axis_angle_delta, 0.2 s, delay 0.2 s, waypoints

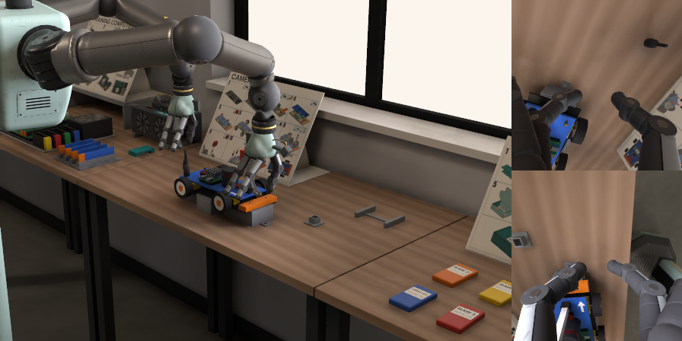R 531 -355 928, 0 0 -100, -97 -26 0, 25, tips 0 -22 144, 23 102 129, 0 21 147, -23 101 131. L 533 142 914, 1 2 -100, 80 60 2, 36, tips 0 27 145, 23 -98 133, 0 -26 146, -23 -103 129. Base. Camera -363 -1998 1623, 44 83 -33, 88 -47 0

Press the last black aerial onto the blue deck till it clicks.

right position: 0.0 0.1 0.0; gripper: 2.6; thumb: 0.0 0.0 0.0; index: 0.0 0.0 0.0; middle: 0.0 0.0 0.0; ring: 0.0 0.2 -0.2
left position: 0.8 2.2 -0.6; rotation: -0.01 -0.03 1.00 26.1; gripper: 3.5; thumb: 0.0 0.0 0.0; index: 0.0 -0.4 -0.4; middle: 0.0 0.0 0.0; ring: 0.0 0.0 0.0
base: 0.0 0.0 0.0
